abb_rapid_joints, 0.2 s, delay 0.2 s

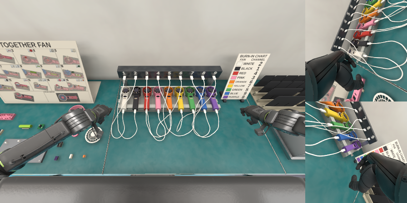R joints 28 96 -69 112 27 -21 44, 396 -466 141, 7 -25 -97, 96 28 0, 10, tips 14 24 90, 14 55 92, 5 37 63, -8 34 55, -18 33 50. L joints 1 60 -32 133 19 -63 25, 398 235 144, 12 22 -97, -88 47 0, 13, tips 14 -22 91, 15 -57 92, 5 -36 62, -8 -34 55, -18 -33 50. Torso joints 817. Base. Head 0 56. Camera 123 -1 696, 56 0 -83, 0 -100 0
T_ROB_R: MoveAbsJ [27.9,95.6,-68.9,112.4,27.5,-20.8,44.1], vmax, fine, tool0;
T_ROB_R: g_MoveTo 9.7;
T_ROB_R: Set_thumb [14.1,23.7,90.1];
T_ROB_R: Set_index [14.4,55.0,92.0];
T_ROB_R: Set_middle [5.2,37.0,62.7];
T_ROB_R: Set_ring [-8.4,33.9,55.1];
T_ROB_R: Set_little [-18.1,32.8,50.1];
T_ROB_L: MoveAbsJ [1.0,59.8,-31.7,133.3,19.2,-63.0,25.4], vmax, fine, tool0;
T_ROB_L: g_MoveTo 12.6;
T_ROB_L: Set_thumb [14.4,-21.7,90.6];
T_ROB_L: Set_index [14.6,-57.3,91.7];
T_ROB_L: Set_middle [5.5,-36.5,62.1];
T_ROB_L: Set_ring [-8.3,-34.0,55.3];
T_ROB_L: Set_little [-17.6,-33.1,49.7];
Set_torso [817.4];
Set_base [0.0,0.0,0.0];
Set_head [0.0,55.9];

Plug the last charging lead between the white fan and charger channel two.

T_ROB_R: MoveAbsJ [28.1,95.6,-68.9,112.9,27.0,-21.3,44.5], vmax, fine, tool0;
T_ROB_R: g_MoveTo 10.1;
T_ROB_R: Set_thumb [13.7,23.1,90.2];
T_ROB_R: Set_index [14.2,54.8,91.9];
T_ROB_R: Set_middle [5.2,37.1,62.7];
T_ROB_R: Set_ring [-8.4,33.9,55.3];
T_ROB_R: Set_little [-17.8,32.9,50.1];
T_ROB_L: MoveAbsJ [1.0,60.0,-31.6,133.0,19.4,-62.6,25.3], vmax, fine, tool0;
T_ROB_L: g_MoveTo 12.7;
T_ROB_L: Set_thumb [14.8,-21.2,90.5];
T_ROB_L: Set_index [15.1,-57.5,91.7];
T_ROB_L: Set_middle [5.5,-36.5,62.2];
T_ROB_L: Set_ring [-8.3,-33.8,55.2];
T_ROB_L: Set_little [-17.3,-33.1,49.8];
Set_base [0.0,-0.1,0.0];
